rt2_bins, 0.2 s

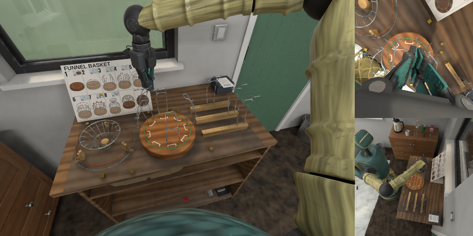R 696 23 1114, 0 1 -100, 63 -78 0, 1. Base. Head -9 44. Camera 131 -13 1459, 71 -11 -70, -16 -99 0

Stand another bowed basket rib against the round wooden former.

0 128 128 122 128 128 128 255 128 128 128 128 128
